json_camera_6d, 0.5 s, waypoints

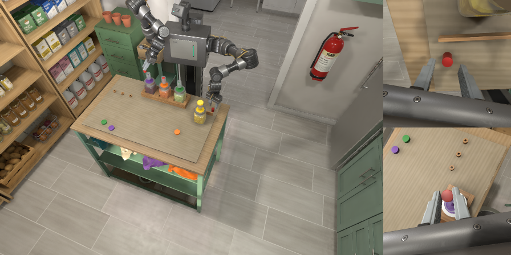R -336 -430 1642, -54 62 57, -28 -77 57, 21. L 160 -159 1695, 1 60 80, -80 -48 37, 42. Base. Camera 1341, -1 -59 -80
{"right": {"position": [-0.336, -0.430, 1.642], "rotation": [-0.790, -0.149, -0.594, -0.283, -0.772, 0.570], "gripper": 0.021}, "left": {"position": [0.160, -0.159, 1.695], "rotation": [-0.602, 0.644, -0.472, -0.799, -0.479, 0.365], "gripper": 0.042}, "base": [0.000, 0.000, 0.000]}

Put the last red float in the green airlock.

{"right": {"position": [-0.319, -0.420, 1.665], "rotation": [-0.790, -0.149, -0.594, -0.282, -0.772, 0.570], "gripper": 0.018}, "left": {"position": [0.160, -0.146, 1.712], "rotation": [-0.602, 0.645, -0.472, -0.799, -0.479, 0.365], "gripper": 0.042}, "base": [0.000, 0.000, 0.000]}
